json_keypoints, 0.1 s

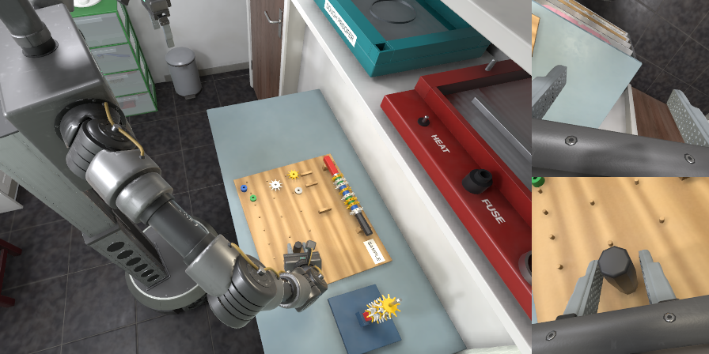R 427 -498 56, 36 68 -64, 88 -47 0, 40. L 350 190 493, 0 0 -100, 0 100 0, 110. Base. Camera 144 -731 1017, 30 46 -83, 84 -54 1
{"right": {"points": [384.3, -579.8, 133.2, 400.9, -484.4, 56.2, 454.1, -512.4, 56.4]}, "left": {"points": [349.8, 189.6, 613.1, 349.6, 254.7, 493.1, 349.7, 124.7, 493.1]}, "base": [0.0, 0.0, 0.000]}

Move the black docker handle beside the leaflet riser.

{"right": {"points": [384.1, -579.7, 133.3, 398.1, -483.0, 56.3, 456.4, -513.7, 56.5]}, "left": {"points": [349.4, 189.7, 613.2, 349.3, 254.7, 493.2, 349.4, 124.7, 493.2]}, "base": [0.0, 0.1, 0.000]}
